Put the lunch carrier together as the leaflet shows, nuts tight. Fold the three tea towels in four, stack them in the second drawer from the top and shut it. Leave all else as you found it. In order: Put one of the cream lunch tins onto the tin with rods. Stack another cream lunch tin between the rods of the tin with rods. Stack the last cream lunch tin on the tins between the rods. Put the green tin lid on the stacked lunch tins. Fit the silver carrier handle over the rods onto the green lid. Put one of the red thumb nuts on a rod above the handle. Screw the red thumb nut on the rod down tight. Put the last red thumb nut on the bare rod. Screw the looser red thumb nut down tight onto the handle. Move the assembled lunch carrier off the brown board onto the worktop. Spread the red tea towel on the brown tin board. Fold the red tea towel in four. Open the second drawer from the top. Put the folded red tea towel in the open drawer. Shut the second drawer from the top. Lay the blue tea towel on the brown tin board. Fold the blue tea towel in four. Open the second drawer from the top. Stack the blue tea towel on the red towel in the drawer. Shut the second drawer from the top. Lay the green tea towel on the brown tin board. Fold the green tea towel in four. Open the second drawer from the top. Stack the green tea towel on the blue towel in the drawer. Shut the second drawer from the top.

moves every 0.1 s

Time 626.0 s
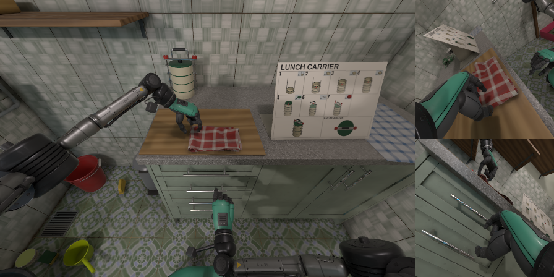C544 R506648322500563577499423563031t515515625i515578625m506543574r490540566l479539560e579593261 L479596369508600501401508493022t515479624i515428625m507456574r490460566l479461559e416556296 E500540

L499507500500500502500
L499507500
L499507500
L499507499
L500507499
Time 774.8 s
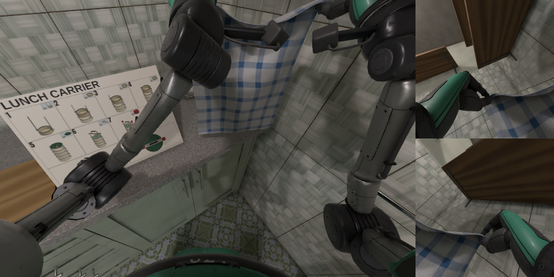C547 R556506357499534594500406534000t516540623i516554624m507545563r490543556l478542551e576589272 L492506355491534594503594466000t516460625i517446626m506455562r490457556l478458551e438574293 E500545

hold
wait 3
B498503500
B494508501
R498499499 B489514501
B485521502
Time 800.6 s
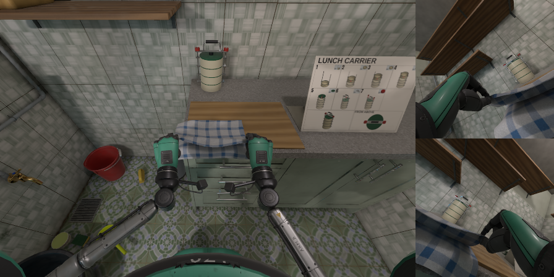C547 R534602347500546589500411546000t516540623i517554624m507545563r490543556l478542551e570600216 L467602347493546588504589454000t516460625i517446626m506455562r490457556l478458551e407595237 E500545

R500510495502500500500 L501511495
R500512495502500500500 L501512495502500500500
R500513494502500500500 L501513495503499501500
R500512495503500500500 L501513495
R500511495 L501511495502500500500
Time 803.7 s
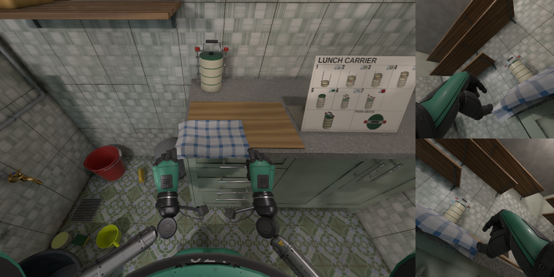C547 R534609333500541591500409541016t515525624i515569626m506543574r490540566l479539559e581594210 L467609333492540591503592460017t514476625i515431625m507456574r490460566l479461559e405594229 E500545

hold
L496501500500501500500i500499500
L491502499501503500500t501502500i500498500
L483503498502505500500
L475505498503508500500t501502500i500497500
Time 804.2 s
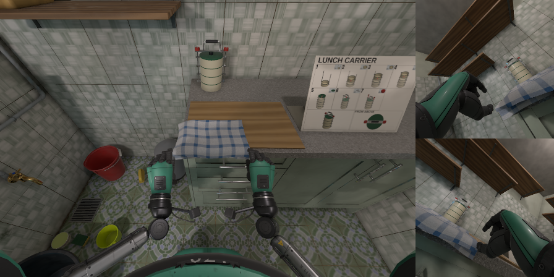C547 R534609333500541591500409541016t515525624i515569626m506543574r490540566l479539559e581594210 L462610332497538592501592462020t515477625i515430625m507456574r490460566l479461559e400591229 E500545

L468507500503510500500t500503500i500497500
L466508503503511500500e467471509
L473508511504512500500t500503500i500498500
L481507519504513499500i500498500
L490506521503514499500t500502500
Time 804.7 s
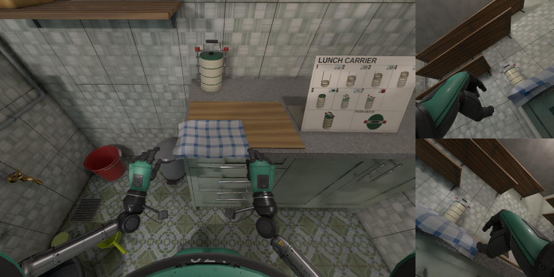C547 R534609333500541591500409541016t515525624i515569626m506543574r490540566l479539559e581594210 L449614338518532593494595468025t515481624i515426625m506456574r490460566l479461559e387579234 E500545

R500500500 L495504520502515499500i500498500
L499504522502515499500
L501504526502515499500t500501500
L502504529501515499500
L502505531501514499500t500501500i500499500
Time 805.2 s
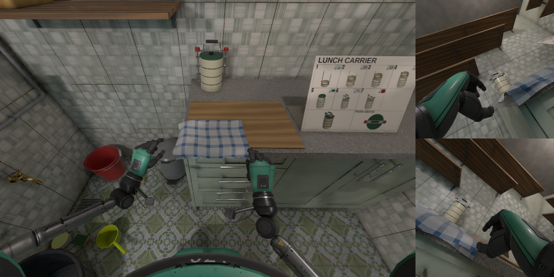C547 R534609333500541591500409541016t515525624i515569626m506543574r490540566l479539559e581594210 L449616350541529586488596473027t515482624i515424625m506456574r490460566l479461559e387578246 E500545

L502505532502514499500t500501500
L503504532502515499500t500501500
L502505532502515500500t500501500
L501506532502514500500t500501500
L501505529501513499500
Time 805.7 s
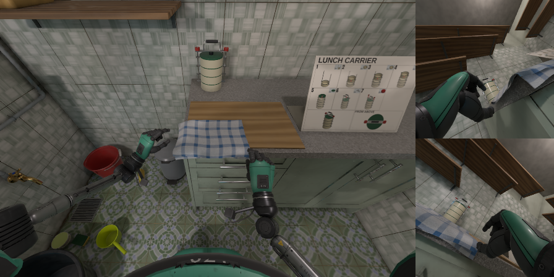C547 R534609333500541591500409541016t515525624i515569626m506543574r490540566l479539559e581594210 L451618367563525574483597481028t515483624i515423625m506456574r490460566l479461559e398580266 E500545

L501504525501511499500
L501503517500507500500
L501502510500504501500
L499501504
L499500502500500500500
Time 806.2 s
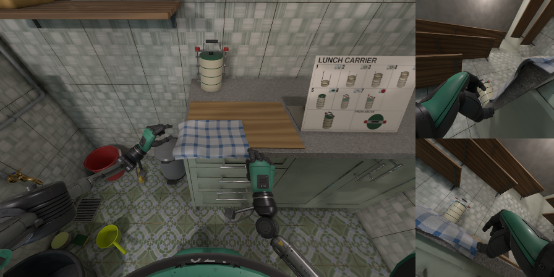C547 R534609333500541591500409541016t515525624i515569626m506543574r490540566l479539559e581594210 L451619374572524565482597484028t515483624i515423625m506456574r490460566l479461559e411580278 E500545

hold
hold
R496501499501500500500t500499500 L499500500
R491502498t500498500i500501500
R483503497502500500500
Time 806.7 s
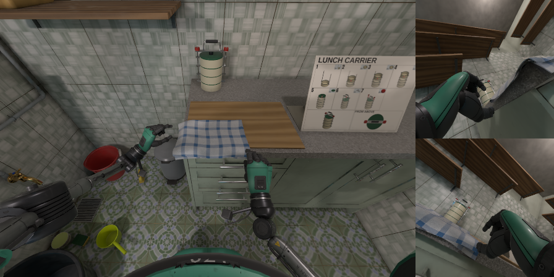C547 R531610332500540592500408540018t515524624i515570626m506543574r490540566l479539559e580595210 L451619374572524565482597484028t515483624i515423625m506456574r490460566l479461559e411580278 E500545

R475504495t500498500i500502500
R468506494503500500500
R464507493504500500500t500498500i499502500e477509506
R462508493504500500500i499502500
R462508494503500500500t501498500i500502500
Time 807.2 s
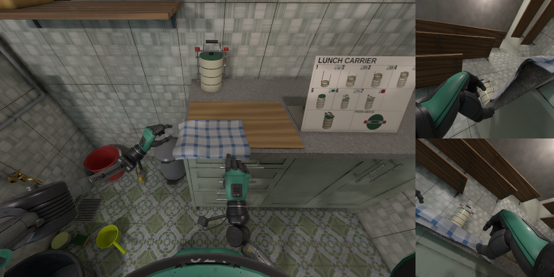C547 R513613329500534594500406534021t515521624i515572626m506543574r490540566l479539559e570599213 L451619374572524565482597484028t515483624i515423625m506456574r490460566l479461559e411580278 E500545

R462507495503500500500t500498500i500502500
R465506496503500500500i500502500
R478504498e497505519
Re515502523
R500501500e520500523
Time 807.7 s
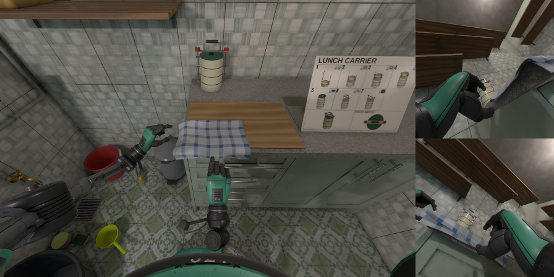C547 R502615327501530595500405530024t515520624i515574626m506543574r490540566l479539559e565602222 L451619374572524565482597484028t515483624i515423625m506456574r490460566l479461559e412580278 E500545

R496501500t500499500i500501500e512500521
R481504500501500500500e492503517
R467505500502501499500t500498500i500501500e475505517
R460506501502502499500e466505517
R460506503502502500500t500498500i500501500e463504515
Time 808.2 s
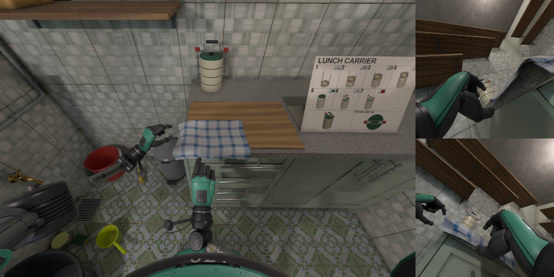C547 R488618328503528596500404528026t515518624i515575626m506543574r490540566l479539559e559604232 L451619374572524565482597484028t515483624i515423625m506456574r490460566l479461559e412580279 E500545

R461506503502501500500e461501514
R463505503502501500500i500502500e464498517
R467505502502501500500t500499500i500501500e469496521
R472505502501501500500e475495522
R481503502e483496517
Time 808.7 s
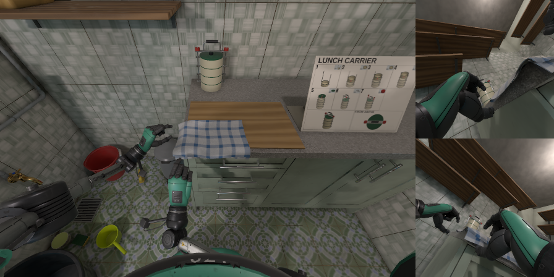C547 R470621329505524597501403524028t515517624i515577626m506543574r490540566l479539559e541603242 L451619374572524565482597484028t515483624i515423625m506456574r490460566l479461559e411580278 E500545

R489501501500500500500e491497510
R496501500
hold
hold
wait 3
R501501500
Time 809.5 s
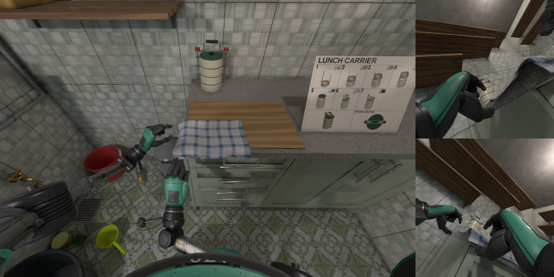C547 R468621329505524597501403524028t515517624i515577626m506543574r490540566l479539559e538602245 L451619374572524565482597484028t515483624i515423625m506456574r490460566l479461559e411580278 E500545

hold
R500500500
hold
hold
R499500502t500499500i500501500 L502499501t500501500i500499500
R498500505t500498500i500502500e497498508 L504499502499500501500t500502500i500498500
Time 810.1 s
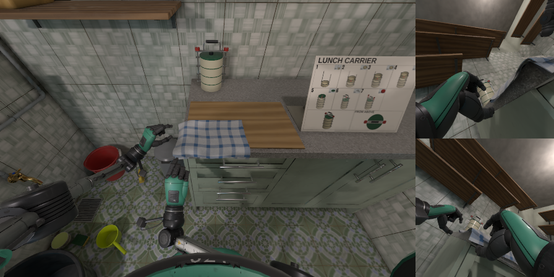C547 R468621330505524597501403524029t515516624i515577626m506543574r490540566l479539559e538602245 L452619375572524565482597484029t515484624i515423625m506456574r490460566l479461559e412580279 E500545

R496501509t500496500i500504500e495496515 L507498504498500502500
R494502513t500498500i500502500e493495518 L510497505497500503500t500503500i500497500
R494502516t500496500i500504500e491494519 L513496507497500504500t500502500
R495500516e493493520 L514496508496500505500
R498499510i500502500e498493520 L509497505
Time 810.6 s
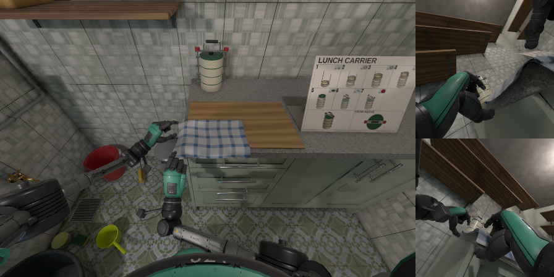C547 R466622337505523597501403523036t514512624i515582626m506543574r490540566l479539559e534599254 L458618378570533564476595478033t515486624i515420625m506456574r490460566l479461559e409578279 E500545

Re502494519 L504499501
Re503494518
R500500500e502493518
Re501493518 L500499500
R500500505 L504499503
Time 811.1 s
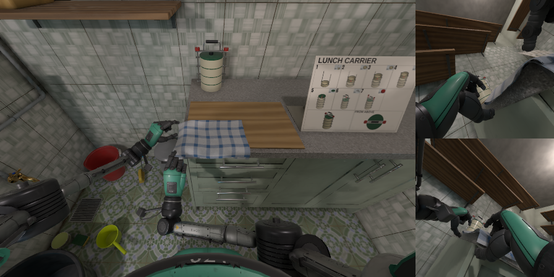C547 R465622338505524597501403524036t514511624i515582626m506543574r490540566l479539559e535595264 L458618378570533564475594478033t515486624i515420625m506456574r490460566l479461559e408578279 E500545

R500499512 L509498507499500501500
R500498516 L513497508
R500497516t500502500i500499500 L512497508i500501500
R499494512 L511497508
R499490506t501507500i501494500m500500499r500500499l500500499 L511496508t501498500
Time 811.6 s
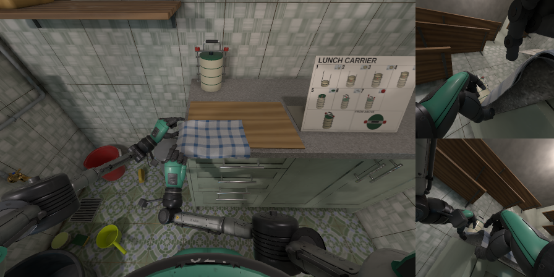C547 R465620345505524597501403524034t514513624i515581626m506543574r490540566l479539559e533593268 L464617383570534563475594477033t515486624i515421625m506456574r490460566l479461559e412578282 E500545

R500487501t500503500i500497500m500500501r500499500l500499500 L508493506t501499500
R501486499t500504500i500495500r499500500e510499507 L504490502t500494500i500506500m500501499r500500499
R501486499t500504500i500495500m500500501r500500501l500500501 L502487500t502487499i501511499m500500497r500500497l500500497
R501486499i500494500 L501487499t502482498i501515498
R501488498t500504500i500494500 L501488499t503482497i501513498m500500497r500500497
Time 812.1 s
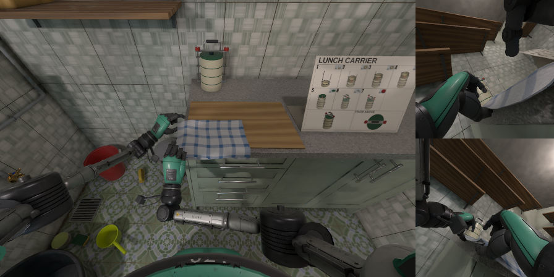C547 R466613345505524597501403524024t515519624i515573626m506543575r490540567l479539560e538593270 L465611384569534563474594477018t512478624i516433624m507456572r490460563l479460557e410576281 E500545

R501489498t500504500i500494500 L503491499t504482496i501512497m500500497r500500497l501500498
R502491499t500504500 L505493499t504486497m500500497r500500497l501499498
R504494499t500504500i500497500r500500499 L504496500t502490498i501508498m500500497r500500497l501499498e498496502
Rt500504500 Lt500511503i498490503m500501500r500500499l500500499
R502499500t500504499i500494499m500500499l500500499 L501499500t499509503i498491503m500500506r500500505l500501505
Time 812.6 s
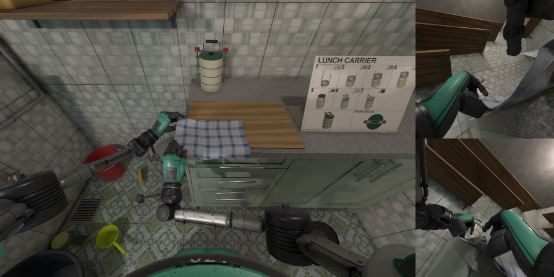C547 R466610344505524597501403524016t515525624i515568626m506543575r490540566l479539560e541593271 L467609384570534563475594477004t516467622i516439623m507457568r490460560l479460554e408575282 E500545

Rt500501500i500499500l501500500 Lt499511503i498490503m500502504r500501503l500502503
Rt500501500 Li499497501m500501503r500500502l500501503
Lt500502501m500499502r500500502l500500502
Rm500500501 Lm500499501
Lm499499501
hold
Lr500499500
Rt500501500i500498500 Lt500498500m500500501
R500500499t500503499i500496499 Lt500497500i500502500
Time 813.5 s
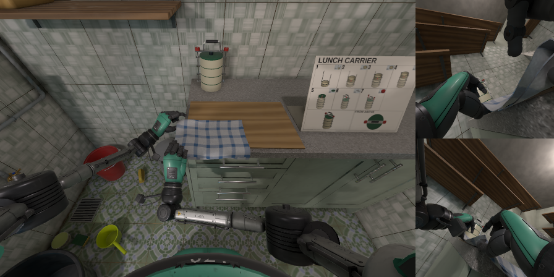C547 R467610344505524597501403524014t515526624i515567626m507543575r490540566l479539560e541593271 L467609384570534563475594477014t515474624i515432625m506457574r491460566l479461560e408575281 E500545

R500501499t500501500i500498500 L500500499t501492498i501507498m500500499r499500499l500500499
Rt500502500i500499500 L499501499t500497500i500503500m500499500r499500500l501500500
R500501499t500505499i500494499m500500499r500500499l500500499 Lt500501500i500499500l501500500
R500502499t500502500i500497500m500501500r500500501l499500500 L500502500t500497500i500502500m500499500l500500499
Rt500504500i500495500 L500502500t500499500i500501500m500500501l499500500
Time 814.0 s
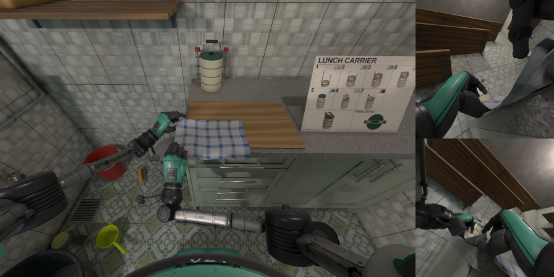C547 R467611344505524597501403524006t515531624i516561625m507543574r490540566l479539559e541593271 L467610384570534563475594478009t515470624i515435625m506456574r490460566l479461559e408575281 E500545

R500501500i500497501r500500501 Lt500496500i500503500l500500501
R500501500t500503500i501495500l501500500 L500501499t500497501i500502501l500500501
R500501499t500503500i501494500l501500500 L500501499t500497500i500503500
Rt500504501i501494500 Lt500496500i500504500
Ri500495500 Lt499495500i500505500
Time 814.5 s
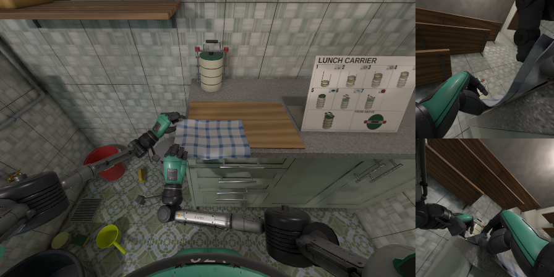C547 R467611344505524597501403524000t516534624i516555626m507544575r490540567l479539560e541593271 L467610383570534563475594477002t515465624i516439625m506456575r490460566l478461560e408575281 E500545

Rt500504500i501494499
Rt500506499i501494498 Lt500496500i501504500
Rt500507499 Lt500495500i500505500
Lt500494500i500505500
Rt500505498i501495498r500500499 Lt500494500i500505500
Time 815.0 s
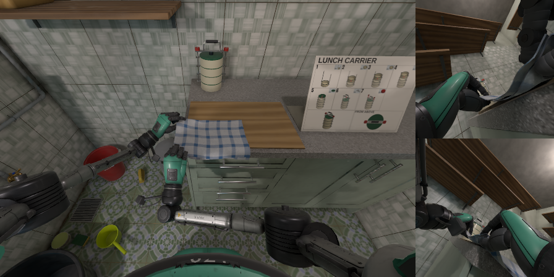C547 R467611344505524597501403524000t515538625i517553626m507544575r490540567l479539560e541593271 L467610383570534563475594477000t515459625i516444626m506456575r490460566l478461560e408575281 E500545

Rt501512495i502487495m500499497r500500497l500500498 Lt500494499i501507498
Rt501519493i503480492 Lt500494499i501508498
Rt502520492i504479491m500500497r500500497l501500497 Lt501491497i502510497m500500499
Rm500500497r500500497 Lt501484494i503517494m500500497r500500498l501500498
Rm500500497r500500497l501501497 Lt502477491i504524490r500500497
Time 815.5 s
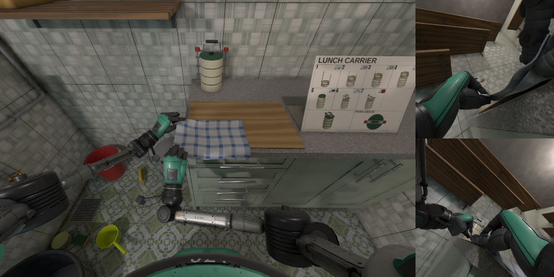C547 R467611344505524597501403524000t515538625i517552626m507544571r490540563l479539557e541593271 L467610383570534563475594477000t515459626i516445627m506456574r490460566l478461560e408575281 E500545

Ri504480491m500500497r500500497 Lt502475491i504525490m500500497l501499497
Rm500500497r500500497l500500498 Lm500500497r500500497l501499497
Rm500500497r500500497l500500498 Lm500500497r500500497
Rm500500497l500500498 Lm500500497l500500498
Rm500500497r500501498l500501498 Lm500500497r500500497l500500498
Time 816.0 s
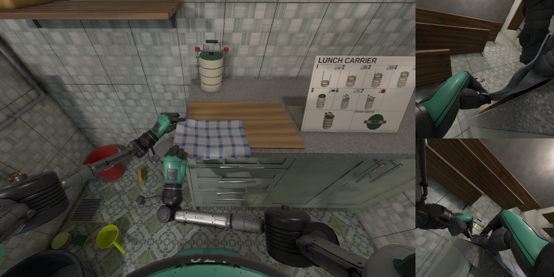C547 R467611344505524597501403524000t515538625i517551626m507544567r491540559l479540553e541593271 L467610383570534563475594477000t515459626i517446626m506456569r490460561l479460556e408575281 E500545

R500499500m500500497 L500499500500500501500m500500497l500500498
R501498500500500502500m500501498r499501499l500501499 L501498500500500502500m500500497r500499497l500499498
R503495500499501504500r499501499l500501499 L502495500500500504500m500500497l500499498
R504492500499501507500m500501499 L504492500500500507500m500500497r500499498l500499498
R505489500499501510500r500501499l500501499 L505489499500500509500m500499498r500499498
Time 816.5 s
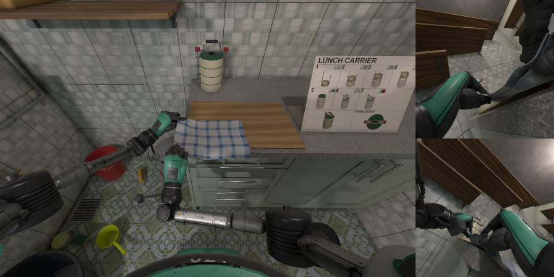C547 R468609344504525597507403525000t515538625i517551626m507545563r490541557l478541551e541593270 L467609384567538563469592477000t515459626i517446626m506456564r490459558l478459552e405573281 E500545

R506487500498501512500r500502499 L507486499500500511500l500499499
R508485500498502513500 L509484499500501513500m500499499r500499499
R510483499498502514500 L510482499500501514500r500498499
R511483500498502514500 L511483499500500514500
R511485500498501514500 L512484499500500514500
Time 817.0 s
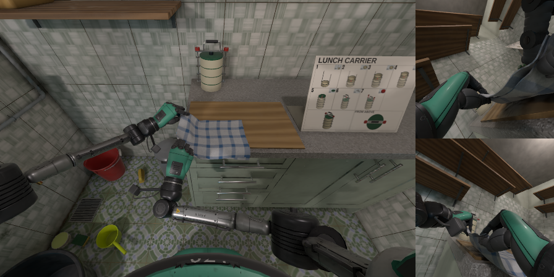C547 R472601344500529596531409528000t515538625i517551626m507545563r490543556l478542551e545594270 L472601384557553563448582477000t515459626i517446626m506455563r490457556l478458551e397565280 E500545

R510486500498501514500 L512485499500500514500
R510487500498502514500 L511486499500500514500
R511488500498502514500 L512487499500500513500
R512488500499502514500e507501500 L512487499500501513500
R513487500499502514500e507500500 L514487499500501514500
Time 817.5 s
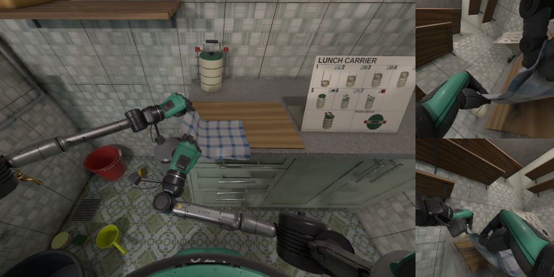C547 R478595344494532595554421530000t515538625i517551626m507545563r490543556l478542551e548595268 L478594383542565563429567477000t515459626i517446626m506455562r490457556l478458551e394555284 E500545

R514487500498502514500 L515488499500500514500
R515488500498502514500 L517489499500500514500
R516490500498501514500 L517491499500500514500
R517492500498501514500 L518491499500500514500
R518494500498502513500 L519494499500500514500
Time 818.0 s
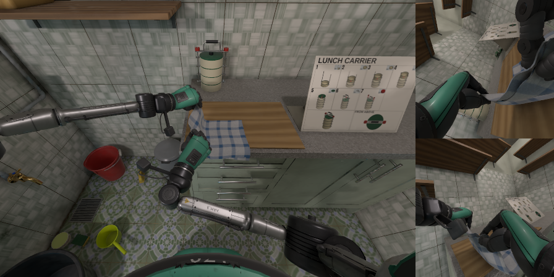C547 R485589344488533593574440531000t514538625i517551625m507545563r490543556l478542551e553597266 L486589383524574563415547477000t515460626i517446626m506455562r490457556l478458551e398538292 E500545

R519496500498502513500 L520496499500500514500
R520497500498502514500 L520498499500500514500
R521498500498502514500 L521499499499500514500
R522500499498502514500e515502493 L522501499499500514500
R523502499498502514500 L523503499500500514500
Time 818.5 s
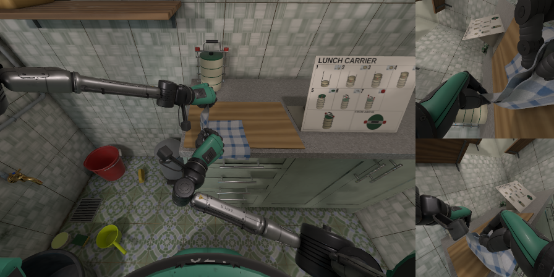C547 R496588344482533593587462530000t514538625i517551625m507545563r490543556l478542551e560598262 L496587383504577563406524477000t515460626i517446626m506455562r490457556l478458551e414518300 E500545

R523503500498502514500 L523504500500500514500
R522504500498501514500 L523505500500500514500
R522505500498501514500 L522506499500500514500e553475501
R521507500498502514500 L521508499500500514500e554483499
R520509500498502514500 L520510500500500514500e557487495
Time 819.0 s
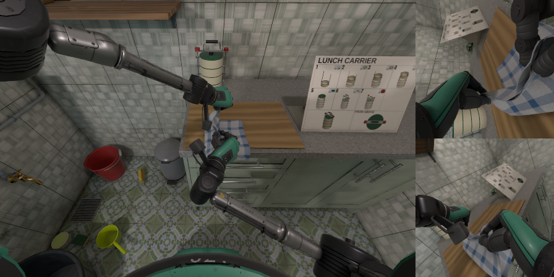C547 R508591344476531592595487529000t514538625i517551625m507545563r490543556l478542551e568599256 L508590384485576563403499477000t515460626i517446626m506455562r490457556l478458551e440505302 E500545

R520511500498502513500 L520511500501499514500e555494493
R521513500498502513500 L522511500501499514500e544505495
R520515500498501514500 L522515500500500514500e533519500
R519517500498501514500 L521518499500501513500e524525502
R517518500497502514500e509502479 L519520499500501513500e519531503
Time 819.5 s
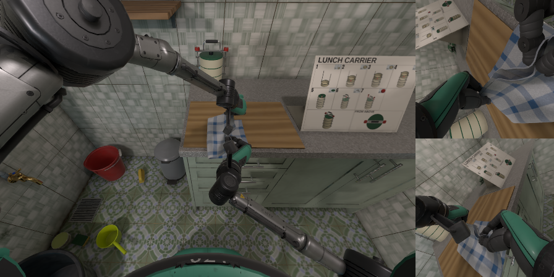C547 R518598344471528591596513527000t514538625i517551625m507545563r490543556l478542551e576599248 L519598384466569563406474477000t514460626i517446626m506455562r490457556l478458551e462510301 E500545

R517517500498502514500e502503474 L519517500501500513500e519535502
R516519499498502513500e500504473 L517519499500500513500e519537500
R514516500498501511500e497503475 L515515500501500511500e518534497
R510512500499501509500e495503479 L512512500501501508500e515528496
R506508499499501506500e495502485 L508507499500501505500e510520497
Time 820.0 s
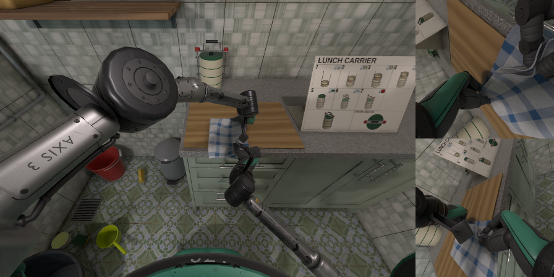C547 R526607344467524591591535523000t514538625i517551625m507545563r490543556l478542551e575600235 L526606384451561563414455477000t514460626i517446626m506455562r490457556l478458551e472528300 E500545

R504504499e496501491 L504503500500500503500e505511498
R501501500500500501500 L501501500
hold
R500500500
hold
hold
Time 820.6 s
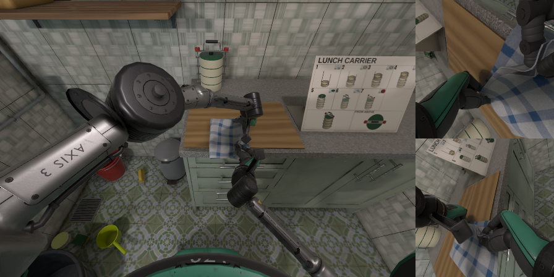C547 R527608344467523591590538523000t514538625i517551625m507545563r490543556l478542551e575601233 L527607383450559563415453477000t514460626i517446626m506455562r490457556l478458551e473531300 E500545

Re497501497 L500500500500500499500
R501500500499500500500e495502495 L501500500500500498500
R503500500e495501493 L503500500500500496500e494503503
R505501500499500499500e496501493 L504500500500500495500e492504504
R506501500499499498500e497501493 L504501500500500494500e492502504
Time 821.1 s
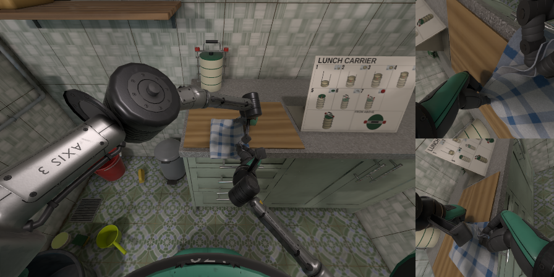C547 R528608344467525591590537523000t514538625i517551625m507545563r490543556l478542551e573601230 L528607384453562563413457477000t514460626i517446626m506455562r490457556l478458551e471532301 E500545

R507501500499499498500e497501493 L506502499500500492500e492502503
R507501500499500499500e497500493 L505501500500500493500e492502503
R505501500499500499500e496500494 L504501500500501494500e493503503
R503501500499500499500e494501494 L503501500500500495500e494503502
R502500500e493501494 Le495504502
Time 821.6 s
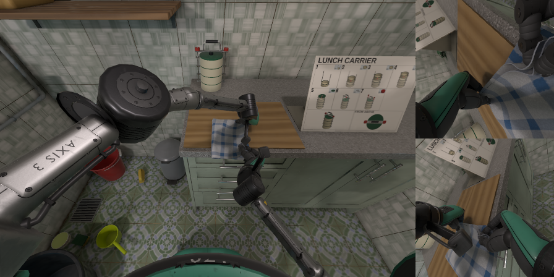C547 R531609344467528590591536523000t514538625i517551625m507545563r490543556l478542551e571601227 L531609384460567563408467477000t514460626i517446626m506455562r490457556l478458551e467533302 E500545

Re496501496 L501500499500500499500
hold
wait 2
Rt503518493i503483493m500500501l500500501 Lt503477492i503521492m500500501r500500501
Rt502509497i501494497m500499505r500498503l501498502 Lt502489496i501510496m500501505r500500503l500501501
Rt501499499i499506499m500499509r500499505l501499505 Lt501503498i499497499m500499507r500501506l501502504
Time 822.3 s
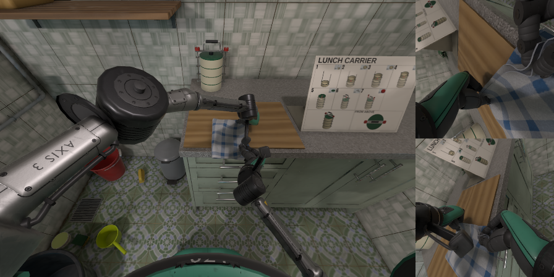C547 R532609344467528590591535523000t514537625i517551625m507545564r490542557l478542552e570602226 L531609383461567563408468477000t513460626i516446626m506455564r490457557l478458551e467534302 E500545

Rt501495500i498510500m500501508r500498506l501498504 Lt502508498i499492499m500501509r500502506l501502505
Rt501493500i498511500m500500506l500499503 Lt502509498i499491499m500501508
Rr500500502 Lm500502505r500501502
Rt500498500i500503500r500500502l500500502 Lt500503500i500497500m500500502r500500502l500500502
Ri500499500m500499501r500500502 Lt500500501i500500501
